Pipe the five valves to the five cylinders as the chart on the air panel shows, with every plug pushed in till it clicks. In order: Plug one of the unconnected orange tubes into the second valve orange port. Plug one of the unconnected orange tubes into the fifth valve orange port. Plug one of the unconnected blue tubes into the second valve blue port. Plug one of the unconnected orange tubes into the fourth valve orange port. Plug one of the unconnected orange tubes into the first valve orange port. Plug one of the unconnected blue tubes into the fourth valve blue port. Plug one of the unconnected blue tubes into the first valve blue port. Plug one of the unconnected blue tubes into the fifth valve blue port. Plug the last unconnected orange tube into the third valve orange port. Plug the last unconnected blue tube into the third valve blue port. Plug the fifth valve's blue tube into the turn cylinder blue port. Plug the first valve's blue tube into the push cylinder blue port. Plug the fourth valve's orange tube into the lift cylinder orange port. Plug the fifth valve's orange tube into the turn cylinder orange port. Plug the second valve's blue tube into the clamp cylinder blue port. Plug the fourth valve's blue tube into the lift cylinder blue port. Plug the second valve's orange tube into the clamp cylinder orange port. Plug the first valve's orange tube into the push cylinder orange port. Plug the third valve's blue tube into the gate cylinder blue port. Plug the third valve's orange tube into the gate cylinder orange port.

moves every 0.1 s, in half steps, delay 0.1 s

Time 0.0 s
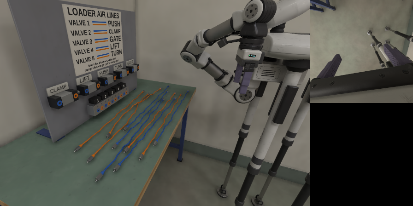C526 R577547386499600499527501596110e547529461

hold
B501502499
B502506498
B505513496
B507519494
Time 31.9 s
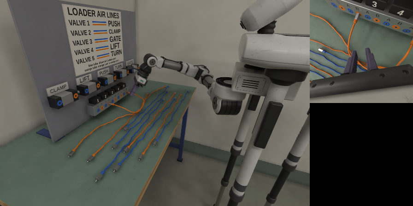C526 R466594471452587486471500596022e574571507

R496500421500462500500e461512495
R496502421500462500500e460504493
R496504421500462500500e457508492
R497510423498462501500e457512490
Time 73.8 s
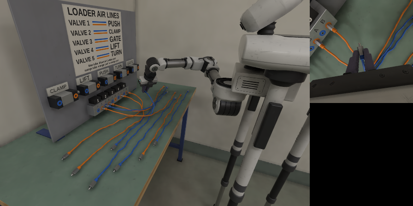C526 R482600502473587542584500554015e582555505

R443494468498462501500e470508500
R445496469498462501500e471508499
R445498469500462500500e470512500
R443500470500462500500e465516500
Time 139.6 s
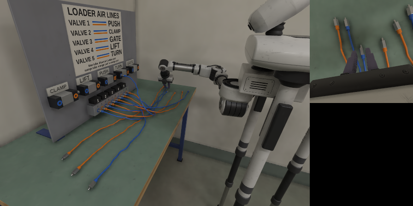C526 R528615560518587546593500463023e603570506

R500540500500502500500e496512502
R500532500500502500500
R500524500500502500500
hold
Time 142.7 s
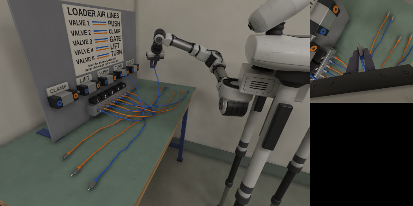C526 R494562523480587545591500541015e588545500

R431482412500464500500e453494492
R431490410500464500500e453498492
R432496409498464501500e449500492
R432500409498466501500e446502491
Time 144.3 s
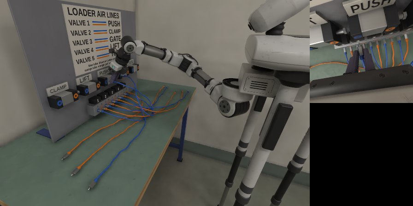C526 R442573466454587519538500592015e546551489

R498500501
hold
hold
hold
R494500502
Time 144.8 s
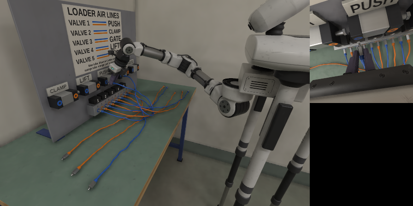C526 R441573466454587519538500592015e546551489

R489500505
R487500506
R489500505
R489500505
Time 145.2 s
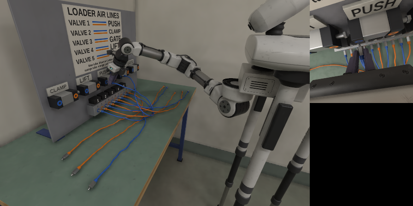C526 R439573467454587519538500592015e545552488

R489502505
R487502506
R485502506
R483504507501500502500
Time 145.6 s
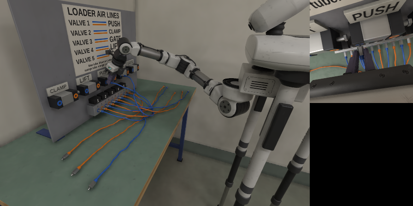C526 R437573468455587519538500592015e543552487

R482504508
R485504506
hold
hold
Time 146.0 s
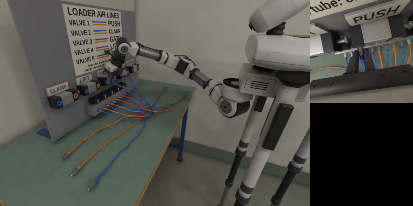C526 R436573468455587519538500592015e542552487

R496502502
R502502499
R504500498
hold
hold
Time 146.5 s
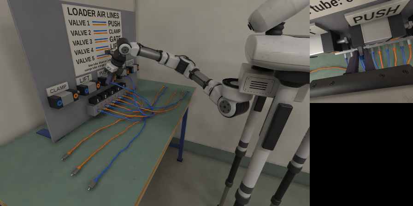C526 R436573468454586519538500592015e543552488

R502500499499500498515
R504500498499500498508
hold
hold
hold
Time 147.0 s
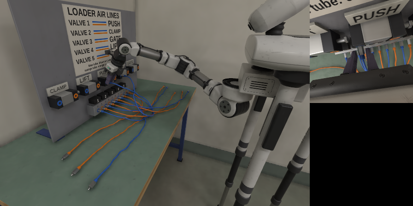C526 R437573468454587519538500592029e543552488

hold
R502492499
R505476496e505482496
R510460483e505472491
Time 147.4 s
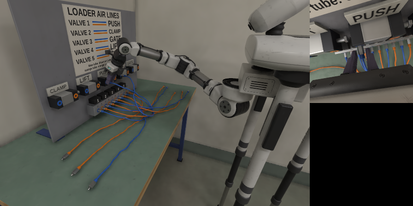C526 R437572468454587519538500592023e543551487

R520448465
R526452439500494500500
R531464415500486500500
R524478398498476501500e493486488
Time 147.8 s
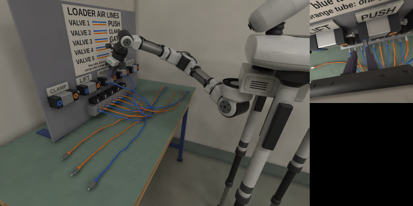C526 R442563458453587518535500594023e543546485

R513488388500468500500e483492481
R500494384500464500500e469498474
R491498384500464500500e460502467
R486498386500464500500e455504463
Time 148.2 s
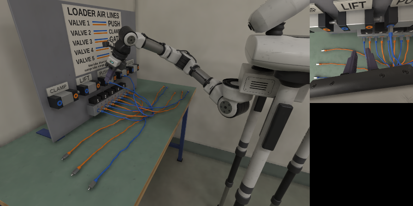C526 R443560435450587507513500599023e538545480

R484498387500462500500e453504457
R481498386497462499500e453506453
R479500387498462501500e451506447
R478504388500464500500e451508443
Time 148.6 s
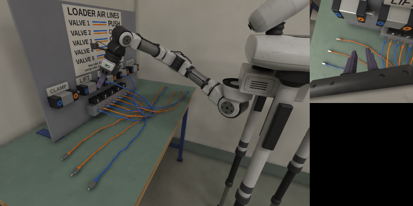C526 R440560411451587493486500599023e527546470

R476508388500464500500e451510438
R477518390498462501500e452520440
R478530394498462501500e456526443
R481546399500464500500e462528447
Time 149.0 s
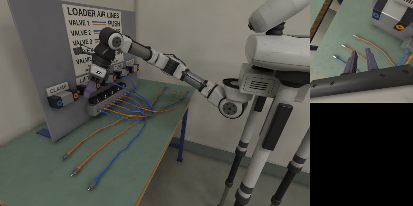C526 R435563387455587480460500591023e517549457

R484560407500464500500
R487572419498462501500
R489584429498462501500
R494594440500464500500
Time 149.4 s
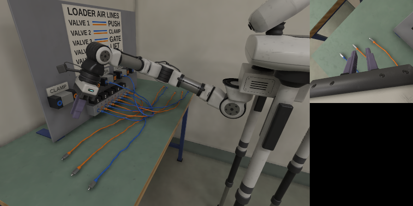C526 R431576369462587468437500577023e510559448

R498600451500464500500e482560484
R499596461498464501500e486558488
R501590471498462501500e489556490
R503576481500466500500
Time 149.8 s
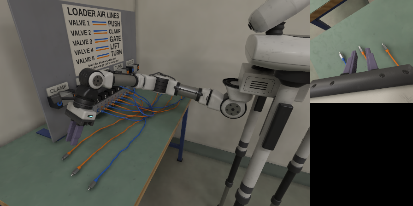C526 R430596359472587459418500558023e507572444

R503558488500472500500
R502534495500480500500
R501516497
hold
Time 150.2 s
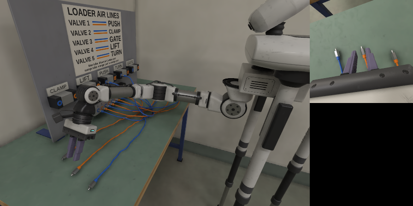C526 R430607357479587455409500542023e506578443

hold
hold
R500514500500498500500
R500530500
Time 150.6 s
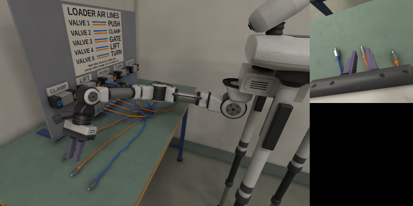C526 R430608357480587455409500541023e506578443

R500544500500496500500
R500546500500494500500
R500546500500494500500e501518502
R500540500500494500500
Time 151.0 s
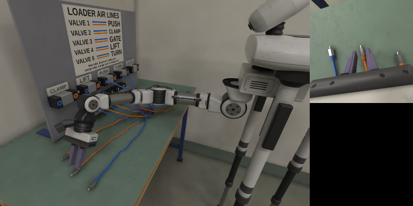C526 R430617356481587454407500538023e506583443

R500530500
R500522500498496501500
R500512500
hold
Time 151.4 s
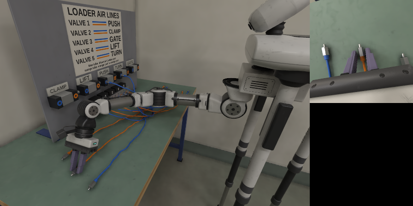C526 R430621356482586453406500535023e506586444

hold
R500508500501500497478
hold
hold
hold
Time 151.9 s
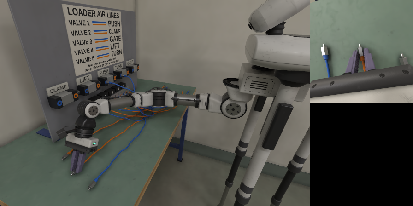C526 R430621357482586453406500535015e506586443

hold
hold
R503498501
R502478504
R500454511500506500500
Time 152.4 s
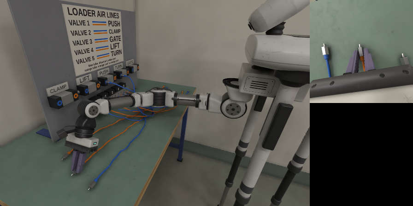C526 R430620357483587453406500535015e506585443

R499434518500516500500
R498424525500526500500
R497414528502532499500e509442520
R497410534502536499500e512434523
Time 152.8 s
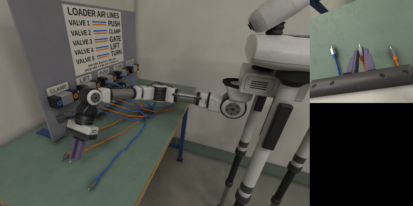C526 R430605361475587456413500550015e507576447

R498408540500538500500e515434524
R497410543500538500500
R498412545500540500500
R498414546500540500500
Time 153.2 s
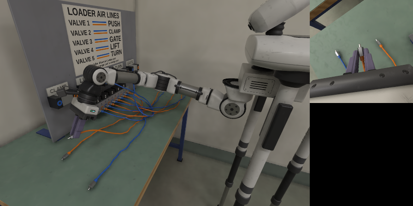C526 R430585370464587465431501572015e511564451

R501416552502538499500
R502420560502538499500e524442516
R505426567501538502500e527446523
R507438577501538502500e530454529
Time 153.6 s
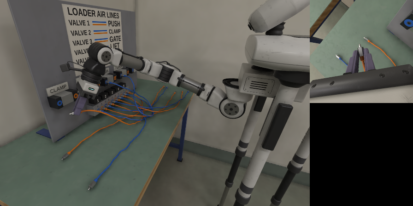C526 R431568383455587477454500589015e515552455

R510448583500538500500e533460531
R513458590499540498500e535466535
R516470593502538499500e527490538
R518482597502538499500e522508541
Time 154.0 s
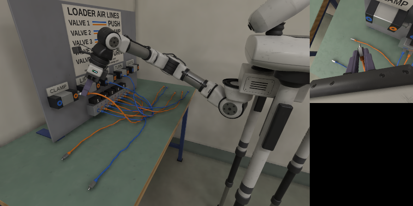C526 R434559401451586490481500598015e522546463

R517494599502538499500e527504543
R518500601500540500500e534496544
R520502602500540500500e539494544
R518508601500538500500e537496541
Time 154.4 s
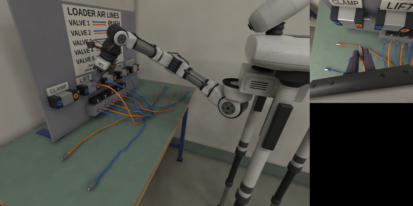C526 R438559422450586504510500600015e529546472

R513514601502538499500e533500536
R506524595502536499500e526506530
R498536586500530500500e520512526
R488546568499520498500
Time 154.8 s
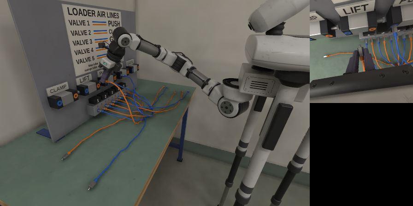C526 R439564442453587517534500594015e535548479

R480546550
R480542530
R484532518
R489520509
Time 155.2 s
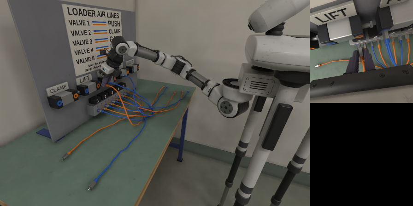C526 R436572450454587519538500593015e535553481

R494510502
hold
hold
hold
R493498503
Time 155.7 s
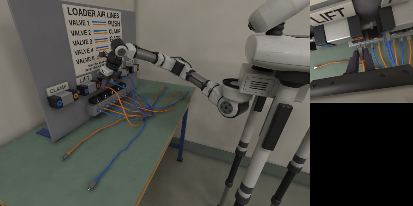C526 R435573451454587519538500593015e535554482

R487498506
R485500506
R487500506501500502500
R489500505
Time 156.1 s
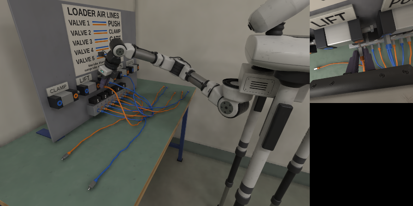C526 R432573452454587519538500593015e534554480

R489500505
R487502506
R485502506e495494493
R483504507
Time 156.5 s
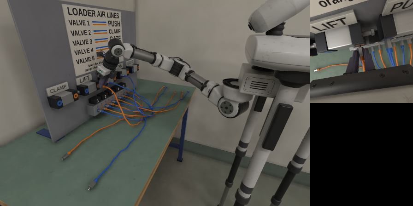C526 R431573452454587519538500593015e533554479

R482504508
R485504506
hold
hold
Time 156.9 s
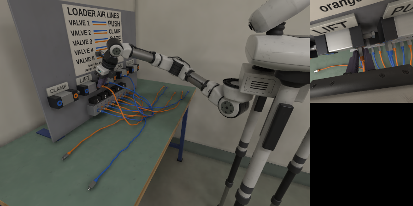C526 R430573453455587519538500593015e532553479

R494502502
R502500499
R504500498
hold
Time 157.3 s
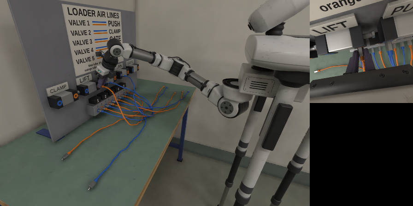C526 R430573453453586519538500593015e533553479

hold
R502500499499500498515
R504500498499500498508
hold
R502500499
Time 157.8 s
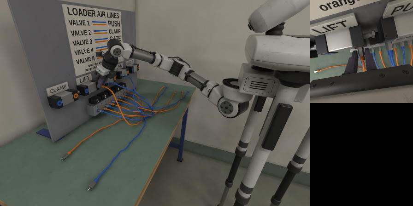C526 R430573453454587519538500593023e533554479

R500492500
R502480499
R509464490
R515452478
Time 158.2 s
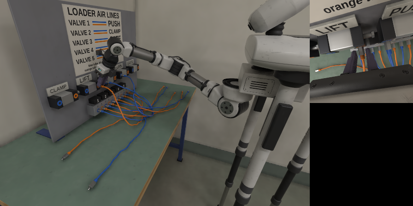C526 R431569452454587519538500593023e532552479

R519452459500496500500e500470485
R521462437500486500500e498474486
R513474418500476500500e490486482
R501486410500470500500e479496476
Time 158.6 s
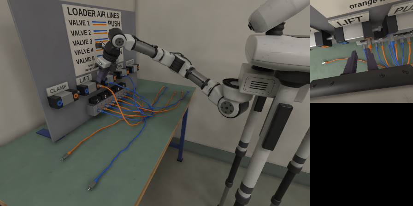C526 R434561439452587514529500596023e532547475

R489494409500466500500e472502471
R480496408500464500500e467506464
R474498409500462500500e465506459
R470500411500462500500e462506453
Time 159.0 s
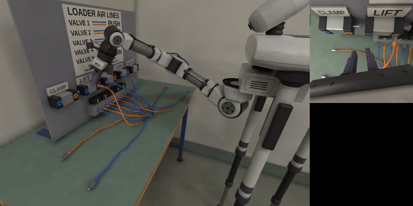C526 R430560420450587502503500600023e525548468

R469500413500464500500e463508450
R468502411498464501500e464510448
R467510414498464501500e464514446
R469522418500464500500e466520447
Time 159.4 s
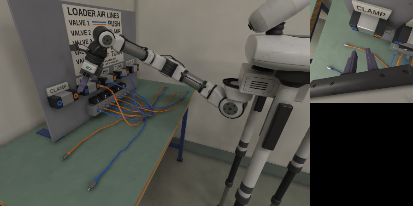C526 R424561402452587488477500597023e517550457

R470536421500464500500e469528453
R475548428500464500500e472532460
R479562437498464501500e478540475
R485570445498462501500
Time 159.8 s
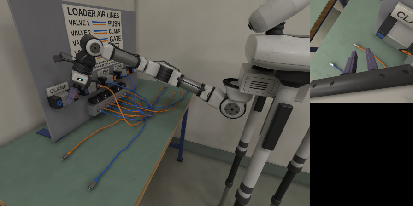C526 R418570387457587476452500588023e511556448

R487576455500462500500
R491580460500464500500
R494584466500464500500
R496584471498464501500e491550493
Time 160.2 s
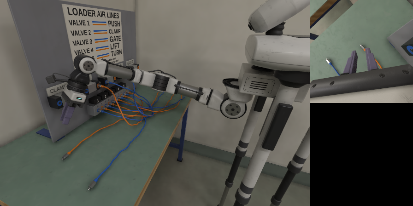C526 R416587378465587465430500571023e507567444

R499582477498464501500e493544494
R501574482500464500500
R501562487500466500500
R502546490500472500500
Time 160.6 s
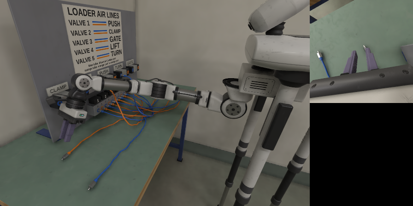C526 R415603374475587457414500551023e506576442

R503528497500482500500
R501512497500492500500
hold
hold
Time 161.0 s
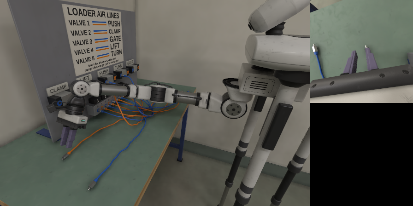C526 R415607373478587455410500544023e505579440

hold
R493512505500500500503
R486528508
R484542509
R488548507
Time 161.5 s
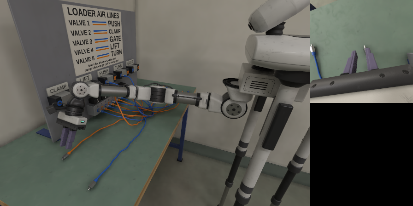C526 R414610374478587455410500543023e505581439

R492548506
R494542502
R498534501500498500500
R500524500
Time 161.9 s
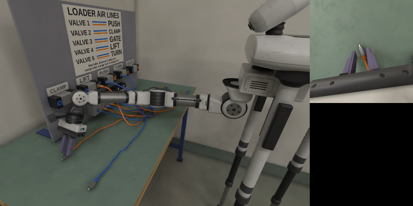C526 R412620375478587455410500543026e505586439

hold
R500506500
hold
hold
R500506500500500500475
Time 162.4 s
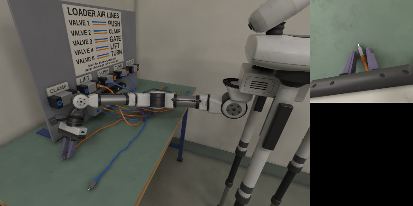C526 R412621375478587455410500543026e505586439

hold
hold
hold
hold
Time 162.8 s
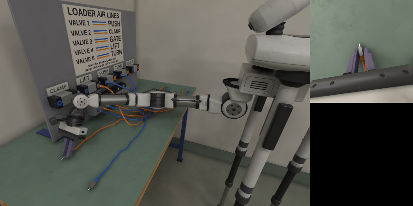C526 R412621375478586455410499543015e505587439

hold
R504496500e501490506
R514480503
R521456508499504498500
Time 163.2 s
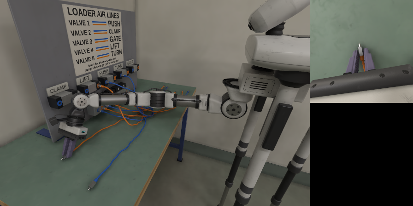C526 R413620375478587455410500543015e506585441

R530436513500510500500
R534424524500518500500
R538418533500524500500e522462560
R538412542499526498500e525456559
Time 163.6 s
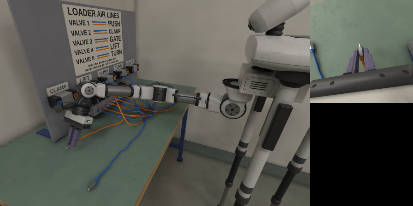C526 R420605380473586458415499553015e509579451

R534412548499526498500e524454551
R530414555499526498500e527456547
R528414560500526500500
R526418565502526499500
